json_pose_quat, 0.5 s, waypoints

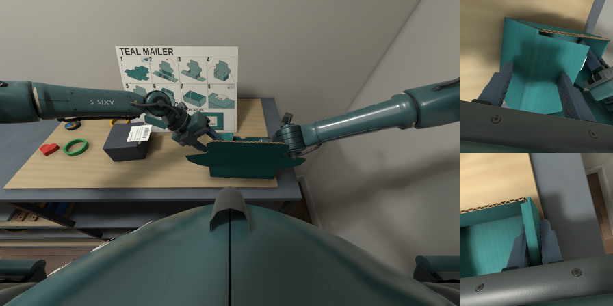R 480 -142 34, 51 -1 -86, -3 -100 -1, 12. L 464 53 87, 0 -64 -77, -4 -77 64, 59. Base. Head 0 52. Camera 102 1 510, 62 0 -79, 0 -100 0
{"right": {"position": [0.480, -0.142, 0.034], "rotation": [0.001, -0.965, 0.014, -0.262], "gripper": 0.012}, "left": {"position": [0.464, 0.053, 0.087], "rotation": [0.338, 0.941, -0.018, 0.006], "gripper": 0.059}, "base": [0.000, 0.000, 0.000], "head": [0.000, 0.906]}

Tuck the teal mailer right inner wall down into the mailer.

{"right": {"position": [0.484, -0.145, 0.022], "rotation": [0.001, -0.960, 0.010, -0.280]}, "left": {"position": [0.477, 0.042, 0.066], "rotation": [0.063, 0.992, -0.017, 0.112], "gripper": 0.045}}
